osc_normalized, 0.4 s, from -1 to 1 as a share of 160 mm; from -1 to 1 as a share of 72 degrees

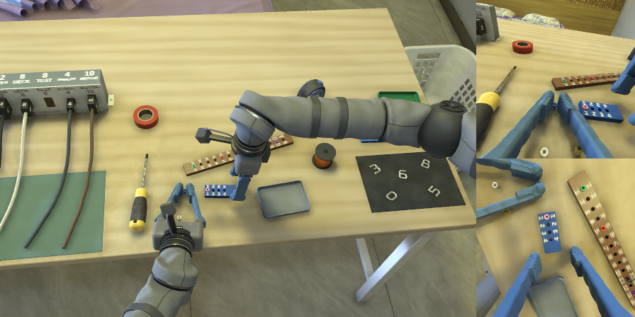R 591 36 39, 5 7 -100, 86 -50 0, 48. L 641 146 21, 79 -50 -35, -53 -85 0, 6. Camera 175 340 942, 44 -31 -84, -52 -86 5

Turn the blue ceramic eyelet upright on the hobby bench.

[0.000, 0.000, 0.000, 0.000, 0.000, 0.000, 0.23, -0.004, 0.003, 0.000, 0.003, 0.002, -0.001, 0.73]
